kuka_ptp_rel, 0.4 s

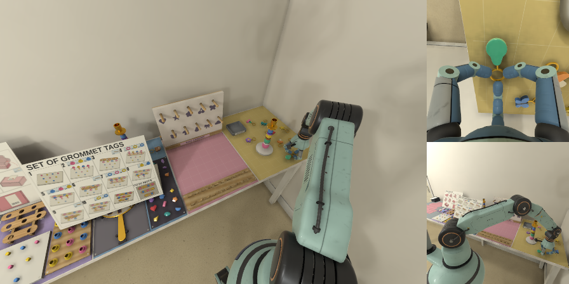R joints 51 63 67 5 48 -29, 381 -500 817, -1 0 -100, 90 -44 -1, 21, tips 0 -20 132, 16 9 132, -16 9 132. Torso joints 310. Base. Head -25 47. Camera 42 176 1562, 62 -29 -73, -42 -91 0

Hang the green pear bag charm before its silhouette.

PTP_REL {A1 -1.25, A2 -8.31, A3 12.70, A4 -0.28, A5 -10.52, A6 -2.76}
GRIP(6.7)
